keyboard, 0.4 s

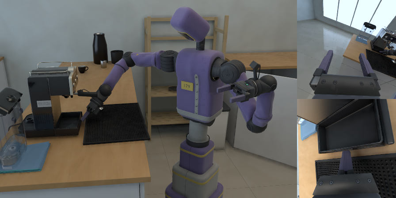R -329 597 1305, -60 69 -40, -10 44 89, 0. L 272 342 943, -93 11 -36, -37 -14 92, 68. Camera 635, 0 35 94, 100 1 0

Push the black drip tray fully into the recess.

R> d30 r13 w14 i2 j1 z41 L> a1 w1
